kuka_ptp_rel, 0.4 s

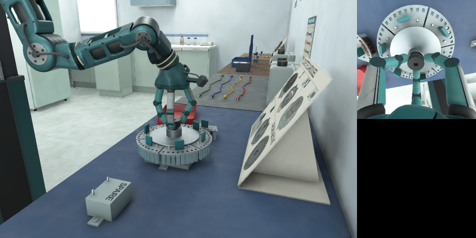R joints -19 12 96 21 -74 148, 470 175 109, 0 -1 -100, -62 -79 0, 38, tips 0 -29 150, 24 14 152, -22 12 152. Torso joints 835. Camera 797 -429 350, -43 84 -33, 89 46 0

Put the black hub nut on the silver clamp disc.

PTP_REL {A1 3.60, A2 8.29, A3 -12.52, A4 15.83, A5 -22.59, A6 -41.36}
GRIP(37.8)
SET_thumb({thumb_x 0.0, thumb_y -6.1, thumb_z 3.0})
SET_index({index_x -4.1, index_y -2.5, index_z 1.1})
SET_middle({middle_x 3.6, middle_y -2.2, middle_z 0.5})
